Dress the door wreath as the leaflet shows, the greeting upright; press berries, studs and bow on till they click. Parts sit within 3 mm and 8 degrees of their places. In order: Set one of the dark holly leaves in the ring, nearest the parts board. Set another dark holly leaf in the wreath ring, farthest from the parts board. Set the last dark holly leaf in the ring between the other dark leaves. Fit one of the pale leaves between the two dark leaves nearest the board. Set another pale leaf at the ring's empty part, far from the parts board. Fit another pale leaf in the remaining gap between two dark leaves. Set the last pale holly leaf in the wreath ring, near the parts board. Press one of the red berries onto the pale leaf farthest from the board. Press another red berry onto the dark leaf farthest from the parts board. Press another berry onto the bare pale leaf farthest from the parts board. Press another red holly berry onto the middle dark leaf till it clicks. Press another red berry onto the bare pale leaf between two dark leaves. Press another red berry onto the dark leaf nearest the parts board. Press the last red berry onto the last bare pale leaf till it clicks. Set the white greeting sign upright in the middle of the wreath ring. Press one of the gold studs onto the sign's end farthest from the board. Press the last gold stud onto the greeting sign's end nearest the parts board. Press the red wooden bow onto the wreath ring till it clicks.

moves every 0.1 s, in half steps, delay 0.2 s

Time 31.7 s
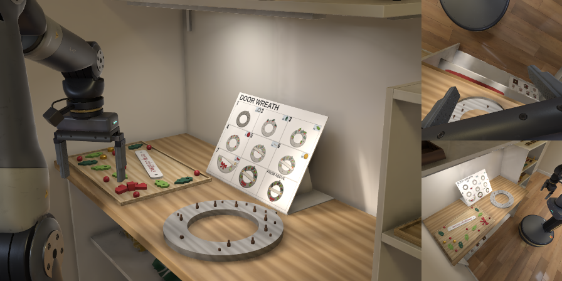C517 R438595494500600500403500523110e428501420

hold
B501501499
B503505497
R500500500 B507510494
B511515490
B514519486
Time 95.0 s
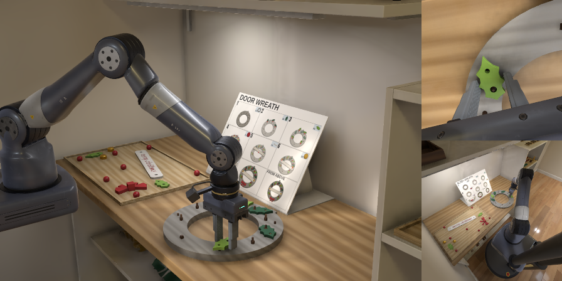C517 R504657539500600500433500575039e443545562

hold
R499500501
hold
hold
hold
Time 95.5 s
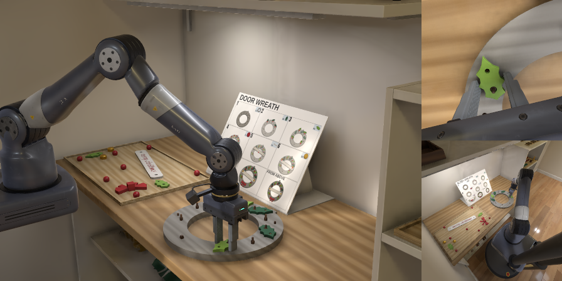C517 R504658539500600500433500575039e444545562

R497498500500500500510
R497498500500500500507
hold
hold
hold
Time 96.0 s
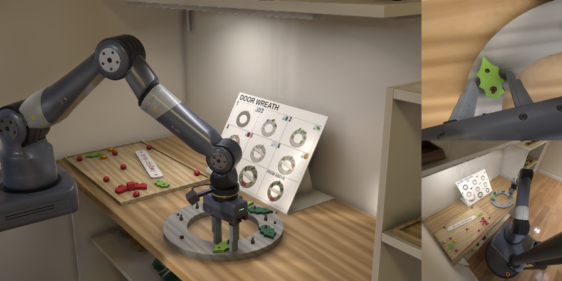C517 R503658539500600500433500575046e444546562

hold
R500478500
R499458504
R486442523
R470438544
R450450575
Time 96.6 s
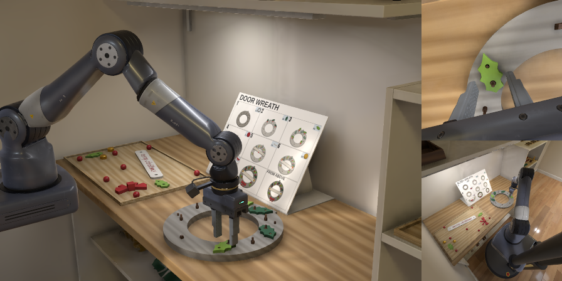C517 R502651540500600500433500575046e441540564

R434472601500502500500
R427486614
R427494614
R426498616501502501500
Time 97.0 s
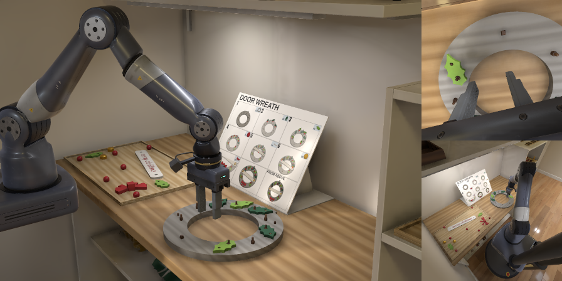C517 R490644560501600499434501575046e432526575

R426500616
R426500613
R427498614500502500500
R427498614
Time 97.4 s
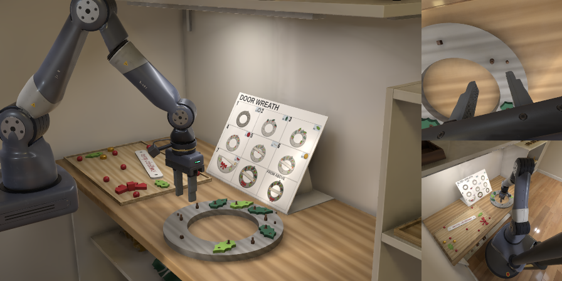C517 R475644582500600499435501576046e426520585

R426498616503502500500
R427498614503502500500
R426500616501502501500
R427500614501504501500
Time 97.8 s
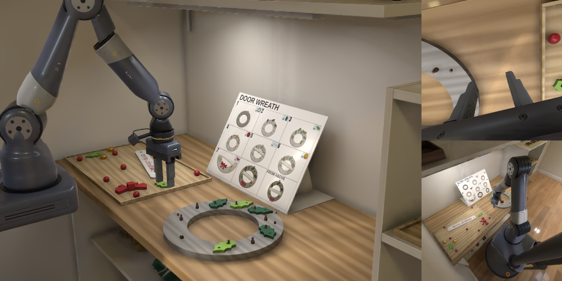C517 R459643607500600500436501577046e417514597

R429500616
R427498617
R426500616501502501500
R427500617
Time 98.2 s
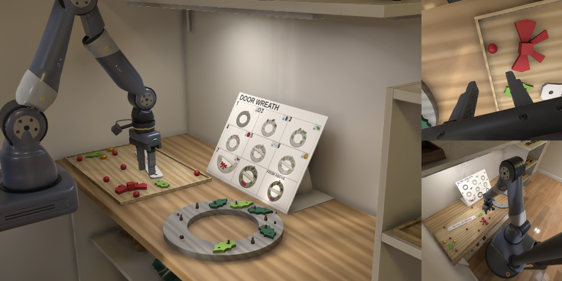C517 R443644632500600499438501578046e409512610

R427500617501502501500
R427500617
R427500617503502500500
R427500617503504500500
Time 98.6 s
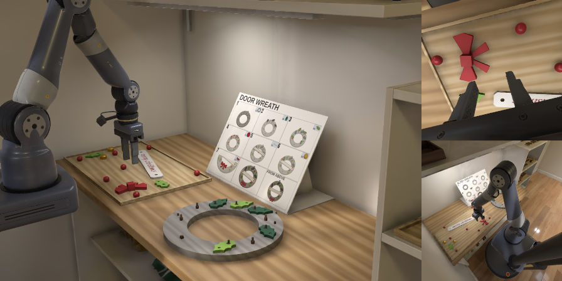C517 R425644660500600499439501579046e399513627

R429500616
R427500617501502501500
R426500618
R427500617501502501500
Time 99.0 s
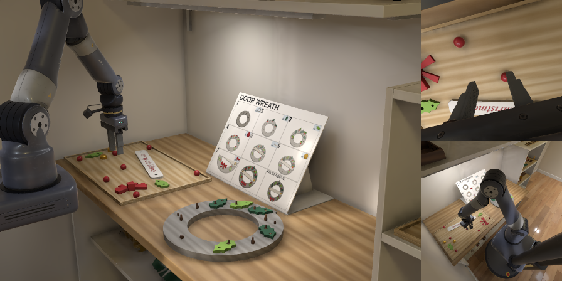C517 R411644682501600500440501580046e392516636

R429502613
R433506606
R440508593
R453512577
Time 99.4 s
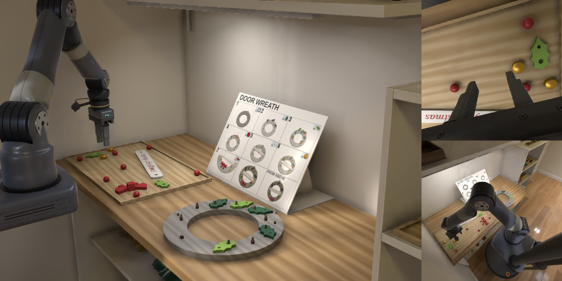C517 R394644710500600500441501581046e382526652

R461518563501502501500
R471522545
R480524528
R490520515
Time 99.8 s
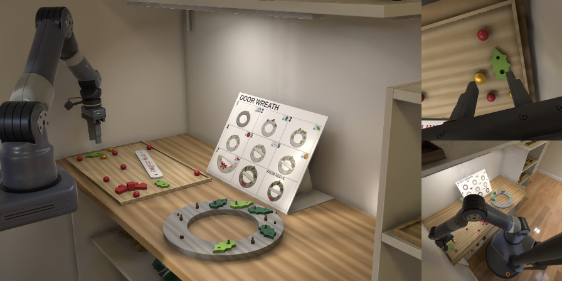C517 R385648724500600499442500581046e378535661

R496516507
R499510501
R500508497
hold
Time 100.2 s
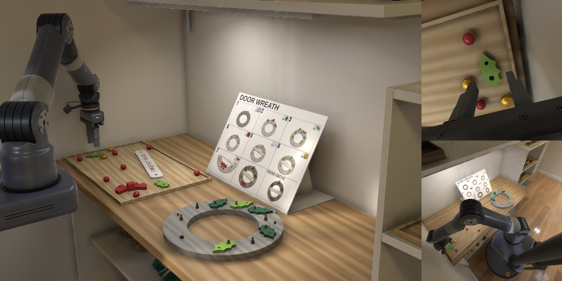C517 R383652727500600500442500581046e377538664

hold
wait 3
R501498496
hold
hold
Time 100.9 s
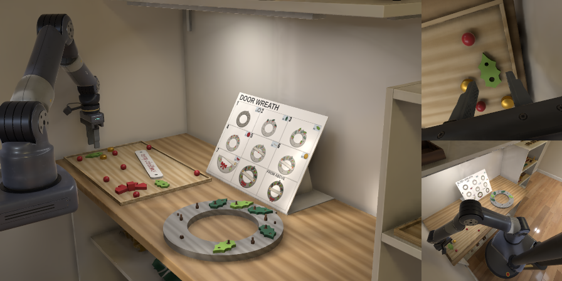C517 R383652726500600500442500581046e378539664

hold
R501516499500498500500
R501532499
R501538499500498500500
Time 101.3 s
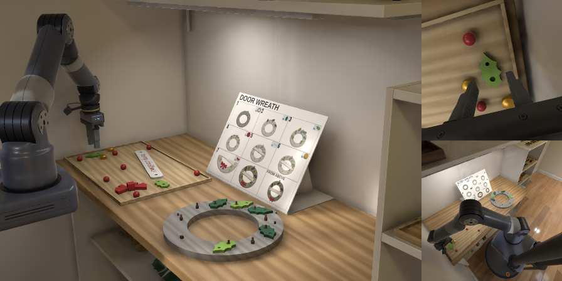C517 R384654726500600500441500581046e378539664

R500534497
R500522497
R500512497
R500506497
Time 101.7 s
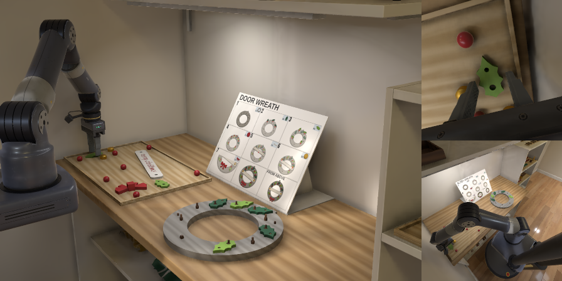C517 R384661726500600500441500580046e378543667

hold
hold
R500498497501500499490
hold
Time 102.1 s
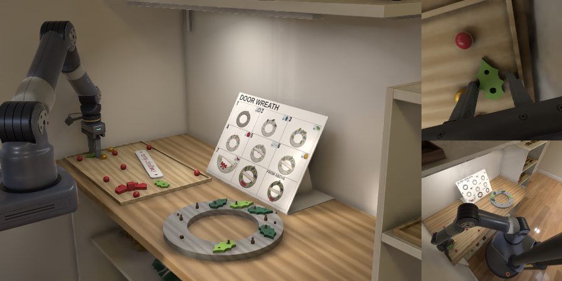C517 R384662726500600500441500580046e378544667

R500498500500500500500
R500498500
hold
R500498497500500500495
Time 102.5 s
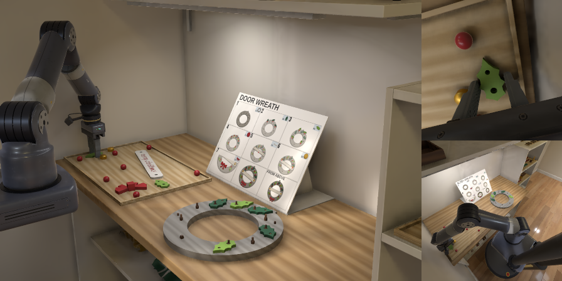C517 R384662726500600500441500580039e378544667

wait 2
R500478497
R501456496500498500500
R511436486500494500500
R527426473500488500500
